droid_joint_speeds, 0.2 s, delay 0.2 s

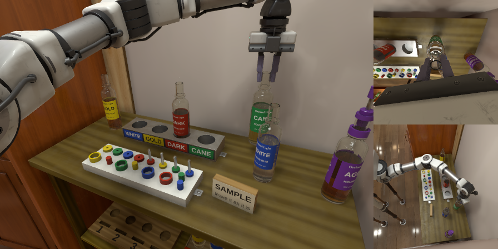R joints -10 102 87 66 80 97 110, 818 -250 270, 0 0 -100, 24 -97 0, 25. Torso joints 648. Base. Camera 176 -319 457, 78 40 -48, 44 -90 -4

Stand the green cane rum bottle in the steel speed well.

[-0.63, 0.05, -0.21, 0.60, -0.10, 0.08, 0.48, 1.00, 0.000, 0.000, 0.000, 0.00]
